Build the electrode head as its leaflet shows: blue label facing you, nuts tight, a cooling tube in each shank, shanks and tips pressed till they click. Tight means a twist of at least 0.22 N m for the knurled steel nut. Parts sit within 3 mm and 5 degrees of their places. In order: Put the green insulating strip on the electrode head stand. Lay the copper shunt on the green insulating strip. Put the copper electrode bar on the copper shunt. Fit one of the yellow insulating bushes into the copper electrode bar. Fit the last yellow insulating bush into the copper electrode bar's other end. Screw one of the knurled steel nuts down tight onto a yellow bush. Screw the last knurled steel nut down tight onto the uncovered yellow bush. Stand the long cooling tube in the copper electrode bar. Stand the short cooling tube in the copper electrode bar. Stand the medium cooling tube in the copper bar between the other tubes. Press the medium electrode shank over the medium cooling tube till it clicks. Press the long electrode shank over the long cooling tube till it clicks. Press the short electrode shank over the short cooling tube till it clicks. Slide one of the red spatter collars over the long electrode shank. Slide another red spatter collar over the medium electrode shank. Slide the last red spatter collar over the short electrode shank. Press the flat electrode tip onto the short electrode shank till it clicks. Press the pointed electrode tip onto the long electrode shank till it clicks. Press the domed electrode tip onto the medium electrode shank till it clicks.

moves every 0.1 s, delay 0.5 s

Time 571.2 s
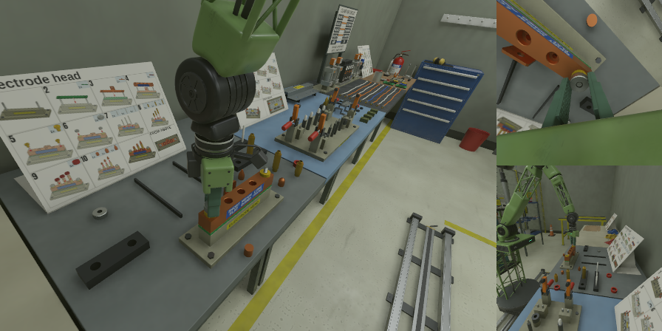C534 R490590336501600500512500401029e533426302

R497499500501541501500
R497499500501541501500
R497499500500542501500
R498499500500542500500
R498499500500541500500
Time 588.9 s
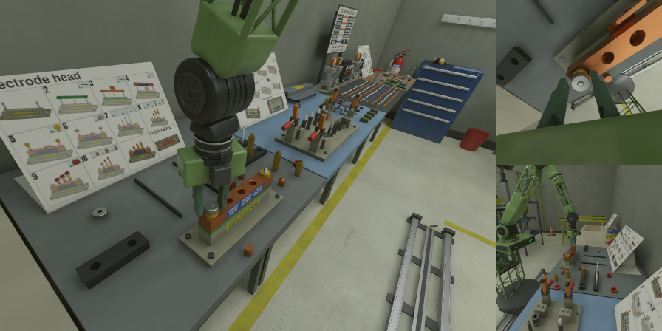C534 R489591336500600500587500549038e533426302

R499499499500510500500
R499499499500526500500
R499499499500537500500
R499499499500542500500
R498499499500542500500
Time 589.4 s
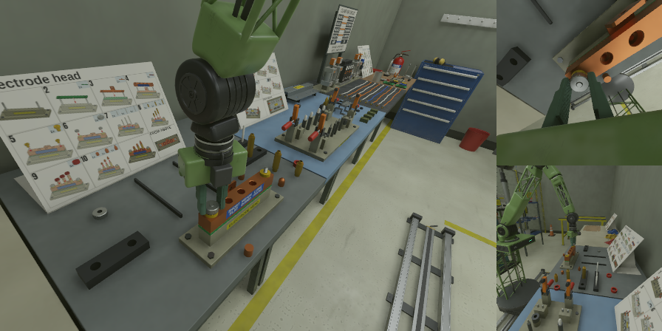C534 R490591336500600500587500549029e533426302

R498499499500542500500
R498499499500542500500
R498499499500542500500
R498499499500542501500
R498499499500543501500
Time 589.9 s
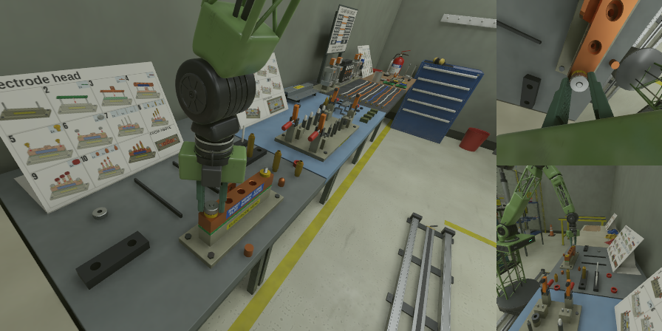C534 R490591336500600500599500488029e533426302

R498499499500543501500
R497499499500542501500
R497499499500542501500
R497499499500542501500
R497499500500542501500
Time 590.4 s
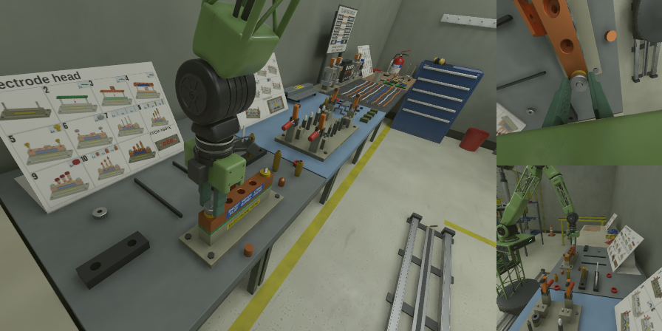C534 R490591336500600500563500422029e533426302

R497499500500542501500
R497499500500542501500
R497499500500542500500
R497499500500542500500
R497499500501543501500
